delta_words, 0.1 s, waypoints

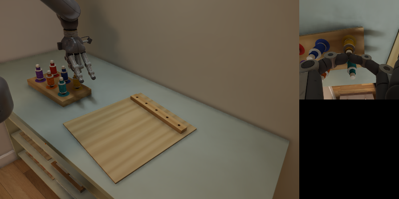R -326 475 961, 0 100 0, 68 0 -74, 1, tips 0 -15 159, 30 121 160, 0 10 160, -30 123 159. Base. Camera 606, 5 53 84, 100 -8 0

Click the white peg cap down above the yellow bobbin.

R down 2 tipnear 1 close 1t500505499i500503497m500498500r500502499 B500500500
